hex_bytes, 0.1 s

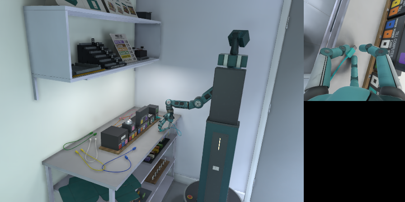R 111 802 1773, -56 73 -39, -80 -34 50, 29, tips 0 -23 153, 20 11 152, -19 11 153. Base. Camera 1671, 1 30 95, 100 -4 0

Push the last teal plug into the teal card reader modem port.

8177D07FC800800800CDB800800800800800800800800800800800800
